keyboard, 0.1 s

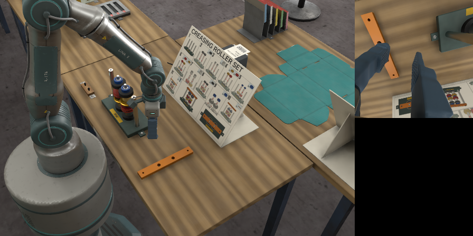R -90 992 938, -4 100 4, -4 -4 100, 46. Base. Camera 1111, 0 71 70, 100 0 0

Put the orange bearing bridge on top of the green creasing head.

> d11 f15 s17 q7
